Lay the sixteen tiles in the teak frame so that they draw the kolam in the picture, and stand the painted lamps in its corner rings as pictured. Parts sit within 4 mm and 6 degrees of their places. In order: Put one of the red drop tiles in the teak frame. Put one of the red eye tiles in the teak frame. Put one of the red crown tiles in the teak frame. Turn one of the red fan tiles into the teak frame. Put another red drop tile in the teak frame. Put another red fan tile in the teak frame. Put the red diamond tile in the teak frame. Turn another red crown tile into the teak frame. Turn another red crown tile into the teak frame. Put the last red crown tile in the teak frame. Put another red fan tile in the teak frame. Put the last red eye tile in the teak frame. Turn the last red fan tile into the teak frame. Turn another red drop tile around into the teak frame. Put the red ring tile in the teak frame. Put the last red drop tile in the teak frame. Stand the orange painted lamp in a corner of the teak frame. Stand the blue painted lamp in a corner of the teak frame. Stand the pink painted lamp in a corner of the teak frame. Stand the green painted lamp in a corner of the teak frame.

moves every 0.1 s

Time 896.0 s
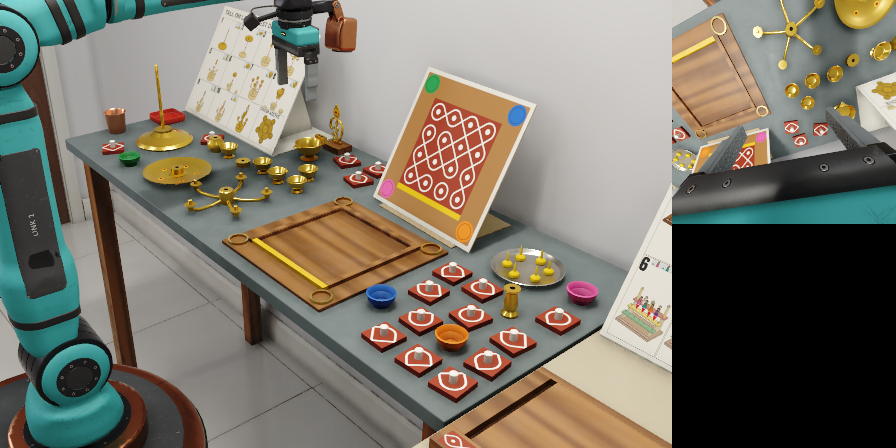C527 R482616617500600500448500585110

R499499499
R502500496
R506503491500500500495
R515507481
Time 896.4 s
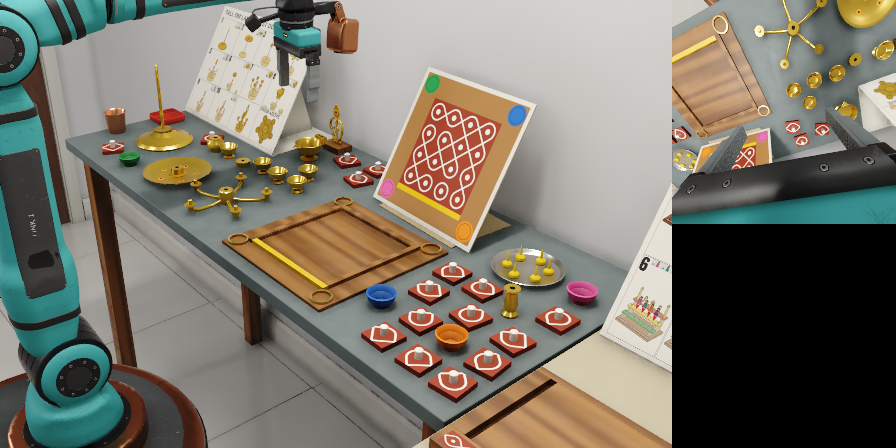C527 R484616616500600500448500585110

R525512469500499500490
R535517458
R542520450500499500484
R545522447
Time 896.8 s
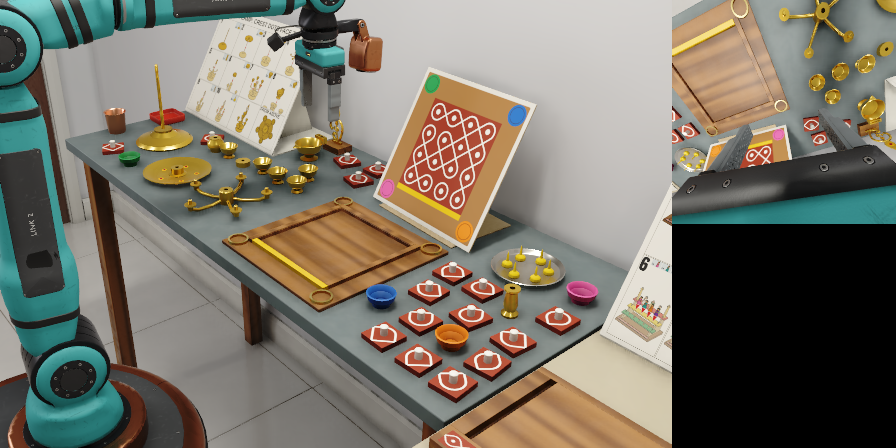C527 R496623601499600500447499585093

R546523445500499499491
R546523445
R546523445499498499492
R546522445499498499500
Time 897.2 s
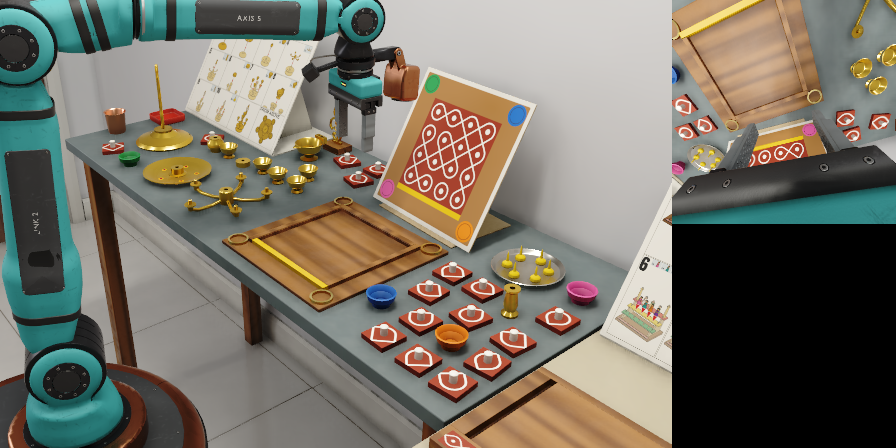C527 R513631583500600501446499584076

R546523445499498499491
R546523445499498499500
R546523445499498500491
R547523445
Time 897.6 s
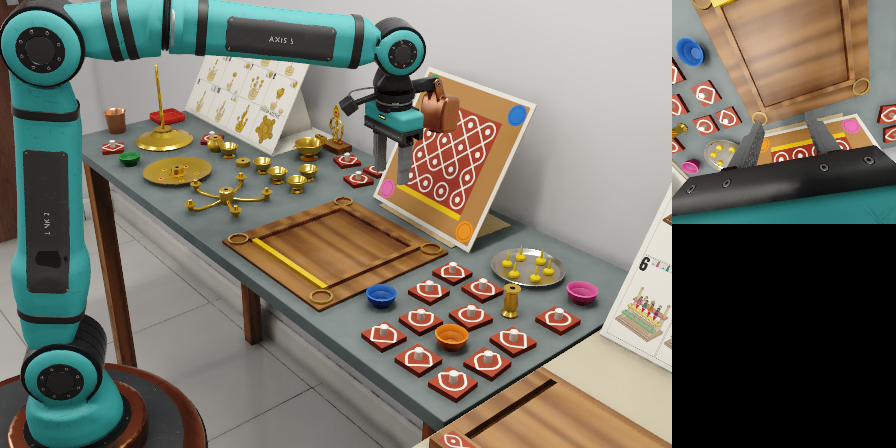C527 R529640564499600500444499583058

R547522445500499499492
R546522446500498499500
R545522447499498499492
R542521450499498499500
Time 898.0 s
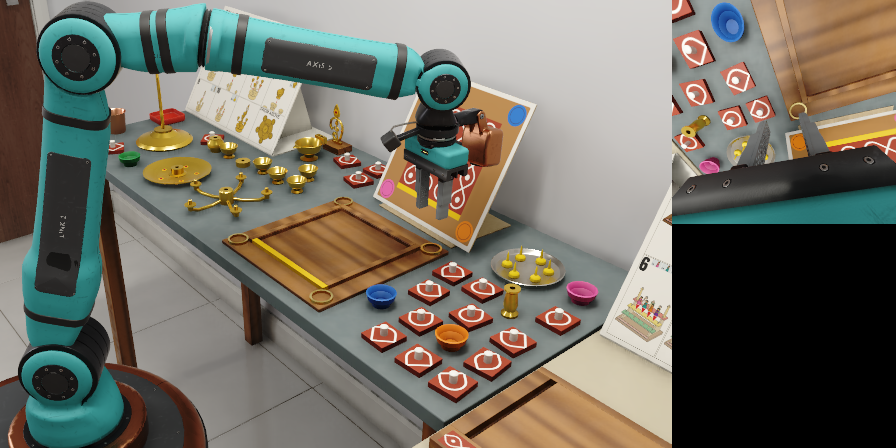C527 R546648545500600501442499582042

R538519456499498499495
R531515463
R527513469499499499496
R523513473
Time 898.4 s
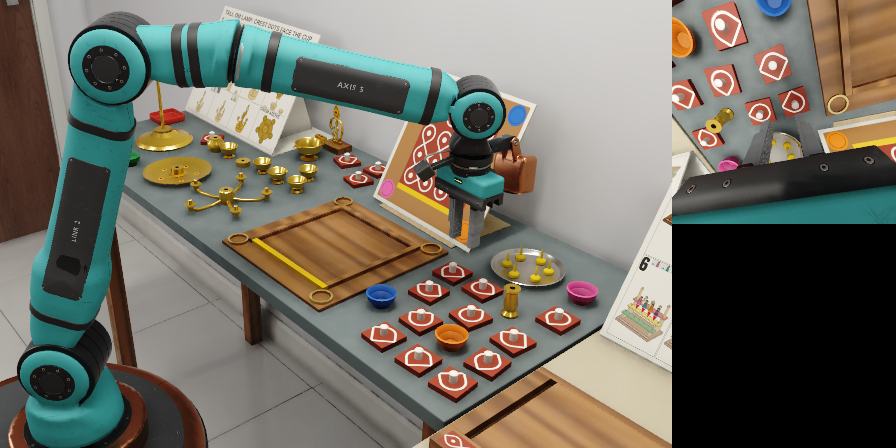C527 R558654532500600500441500581033

R522515474499499500500
R518515478
R513516483
R507514491
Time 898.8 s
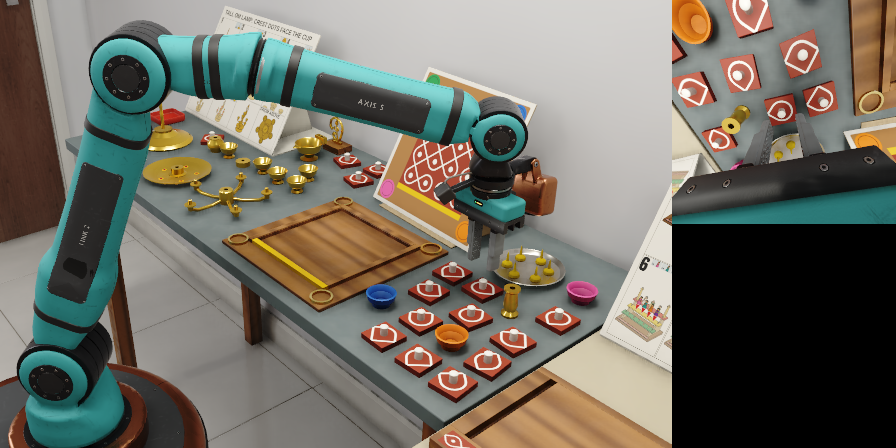C527 R564660524500600500440500580033

R503511496
R500507499
R499503500
hold
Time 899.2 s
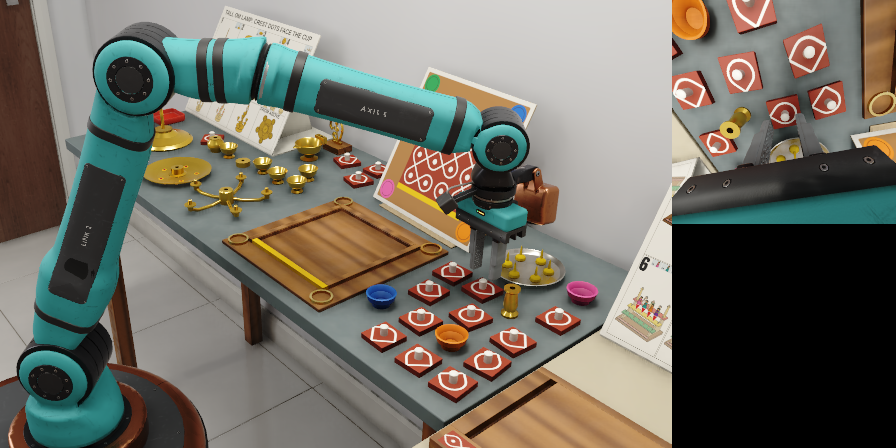C527 R565663524500600500440500580033

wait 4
R497498501
R497497501
hold
hold
